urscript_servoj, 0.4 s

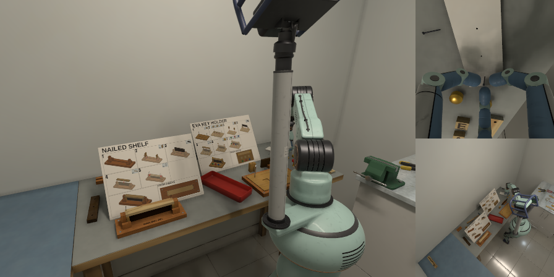R joints 38 55 66 4 55 64, 496 -396 23, 0 0 -100, -24 -97 0, 15, tips 0 -15 132, 13 8 133, -13 8 133. Torso joints 306. Base. Camera -523 680 634, 84 -41 -35, -44 -90 0
servoj([0.6620, 0.9582, 1.1475, 0.0760, 0.9597, 1.1126])
rq_move(229)
set_thumb([0.000, -0.015, 0.132])
set_index([0.013, 0.008, 0.133])
set_middle([-0.013, 0.008, 0.133])
set_torso([0.306])
set_base([0.000, 0.000, 0.0000])

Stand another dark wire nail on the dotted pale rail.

rq_move(252)
set_thumb([0.000, -0.009, 0.132])
set_index([0.007, 0.004, 0.133])
set_middle([-0.007, 0.004, 0.133])
